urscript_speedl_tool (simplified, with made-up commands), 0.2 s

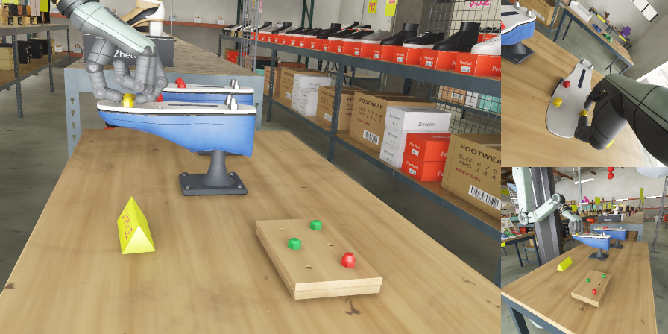R -198 137 773, -1 100 0, 100 1 7, 9, tips 23 37 128, 24 76 131, 8 53 83, -14 49 74. Base. Camera 297, 2 29 96, 100 -6 0

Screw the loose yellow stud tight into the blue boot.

speedl(in_tool([0.000, 0.003, -0.003, 0.03, -0.03, -1.09]), a=5)
rq_move(235)
set_thumb([0.000, 0.000, 0.000])
set_index([0.000, 0.000, 0.000])
set_middle([-0.005, -0.003, 0.017])
set_ring([0.000, -0.006, 0.016])
set_base([0.000, 0.000, 0.00])
